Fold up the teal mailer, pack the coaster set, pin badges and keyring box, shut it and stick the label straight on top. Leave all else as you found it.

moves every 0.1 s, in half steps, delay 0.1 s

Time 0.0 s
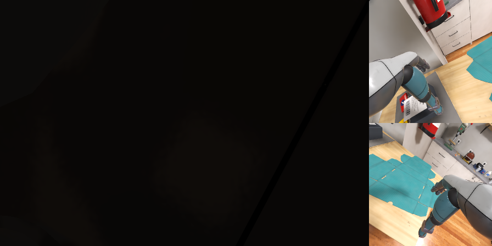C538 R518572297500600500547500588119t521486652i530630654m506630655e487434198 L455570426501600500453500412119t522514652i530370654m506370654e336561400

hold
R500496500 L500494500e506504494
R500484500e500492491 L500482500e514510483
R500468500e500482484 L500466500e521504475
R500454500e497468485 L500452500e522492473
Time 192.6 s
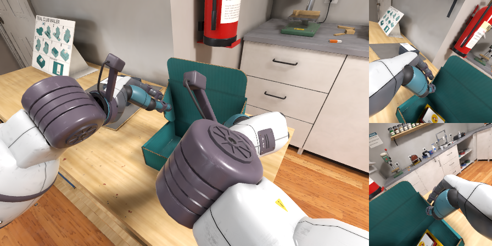C538 R528567333488558581599500516012t522543653i529577656m506573654e565555188 L485566358573558536544500410015t522459653i529420655m506428654e364592275

R492500500501452502500t500486500i501511497m500511500e552418456 L505500495498548501500t500511500i500489498m500489500e408454570
R497500503501456502500t500494500e544424465 L502498501499544498500t500503500i501493499
R502498501501460502500t500500501i501501499 L499500504499540498500
R506498500500464500500i501497500 L498502507498536499500i501501500
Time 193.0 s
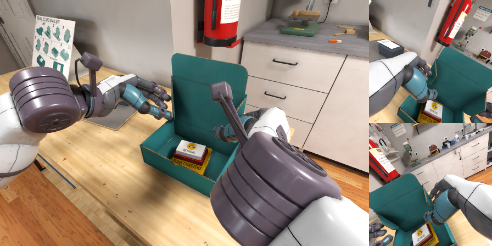C538 R525567333462558573589500546045t521526653i530595652m506587654e575539180 L487567355581558511513500401046t521474653i529404653m506413654e347584288

R510498499500468500500i500495501 L494498508498532499500i501503500
R515500496500472500500t500501500i500494502 L486500510500528500500i500504501
R522500490501474502500i500494502 L479500514500526500500i500504501e436440553
R529500485501476502500i500495501 L472500518500524500500i500503501e434434554
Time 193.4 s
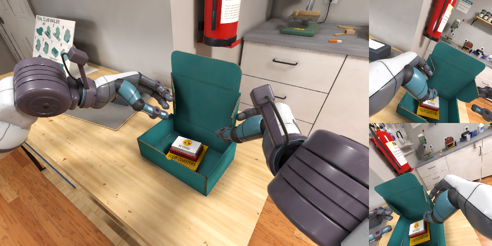C538 R526567332447558562576500565042t522527654i530593653m506588654e580528176 L486567355581558492490500400043t522473653i530406653m506412654e334574299

R534498488500476500500i500496500 L469498523499524498500
R539500491500476500500i500498500 L470500527498524499500i500501500
R541500497500478500500i500500501 L473500530498524501500
R538500502498482501500i500501500 L478500533500520500500
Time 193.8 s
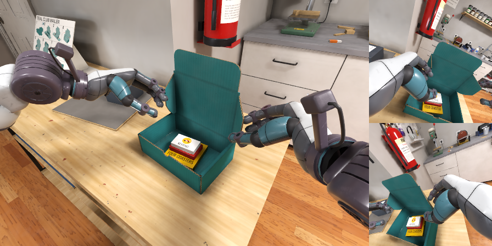C538 R532567329437557552563500578039t522528654i530587654m506588654e585515174 L480567358579557478473500404042t522473653i530410654m506412654e322560310

R535498505498484501500 L484500532500516500500
R531498506500488500500e516452518 L487500529500512500500
R526496505500492500500e510466514 L489496526500508500500
R522498504500494500500e508470514 L492496523500506500500i500500501
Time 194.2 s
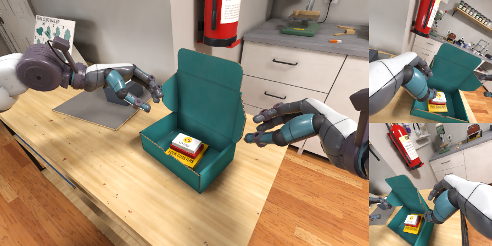C538 R539566330431557544554500584040t522528654i530588655m506588654e589503178 L476567364576558469462500407042t522473653i530410654m506412654e316548318

R523494506500494500500e509466516 L492494523500504500500
R523496506e507468519 L491496521500504500500
R525496514499496498500e505480519 L495498526498506501500
R528496525499494498500e502504520 L504496536500506500500
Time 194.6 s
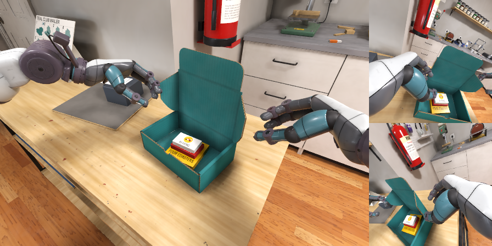C538 R543566331429557541550500586040t522528654i530588654m506588654e591496181 L474566368574558466459500409041t522473653i530411655m506412654e315543322

R526498534500494500500e497530519 L512498542500506500500
R524502533498494501500 L515500539
R521500529500496500500 L514498534500504500500i500499499
R512496520 L508498521e513490515
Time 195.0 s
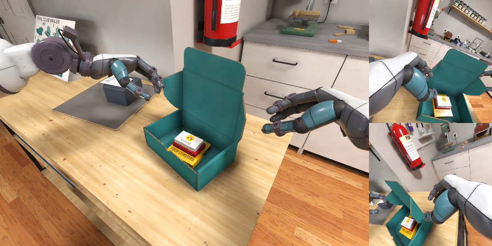C538 R549565336428558538547500588040t522528654i530588654m506588654e591500185 L476565376573557463455499411041t522473653i530411655m506412654e319540327

hold
hold
hold
hold
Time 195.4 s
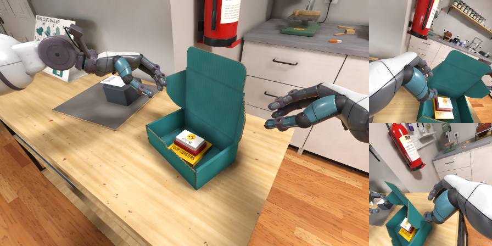C538 R550565339427557538546500589040t522528654i530588654m506588654e591502186 L477565379573557462454500411042t522473653i530410654m506412654e320538329

hold
Re497510497
Re496520493
Re493526491
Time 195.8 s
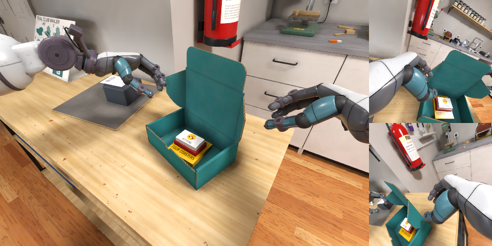C538 R550565339427557538546500589040t522528654i530588654m506588654e590503186 L477565379573557462454500411042t522473653i530410654m506412654e320538329

Re493528491
Re491528492
Re491530492
Re490530493
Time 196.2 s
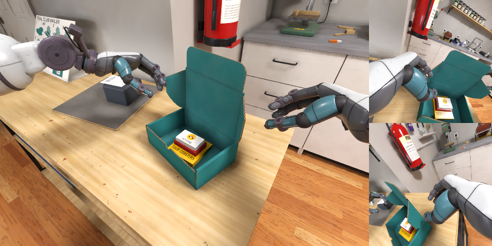C538 R550565339427558538546500589040t522528654i530588654m506588654e589508184 L477565379573558462454500411042t522473653i530410654m506412654e320539329

Re490530493
Re488532493
Re488534493
Re488534493
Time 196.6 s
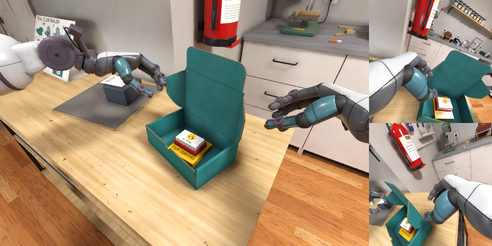C538 R550565339427558538546500589040t522528654i530588654m506588654e587515183 L477565379573557462454500411042t522473653i530410654m506412654e320539329

Re486536494
Re484538494
R499500498500502500500 L497498503
R497502497500504500500e496510493 L486500508
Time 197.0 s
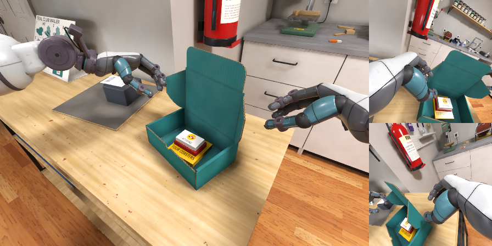C538 R550565339427558538546500589040t522528654i530588654m506588654e584522181 L477565379573557462454500411042t522473653i530410654m506412654e320539329

R495500495500510500500 L477500521500502500500i500500501
R490502493498514501500 L471502531500506500500i500501500
R485498490500518500500 L483500544500514500500i500502500
R480500487500522500500e487518475 L503500555500522500500
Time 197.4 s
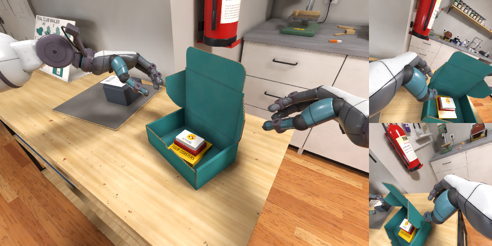C538 R549565338429558541550500586040t522528654i530588654m506588654e584522179 L474565382572558462453500412042t522473653i530410655m506412654e318536329

R480502487500524500500 L525498559498530501500
R480502489501526502500 L541498557500534500500
R482502488501524502500 L550498550500532500500
R482502488500522500500 L556500536500526500500
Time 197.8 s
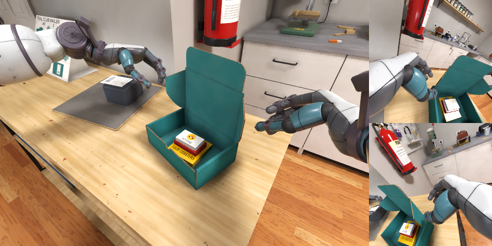C538 R545565336438557553565500576040t522528654i530588654m506588654e579529173 L476565394563557447436499423041t522473653i530411654m506412654e332538336

R487498491502520499500 L554498522500520500500
R490500493500514500500 L543500513502514499500
R493500496500508500500 L529500508502508501500
R496500499500504500500
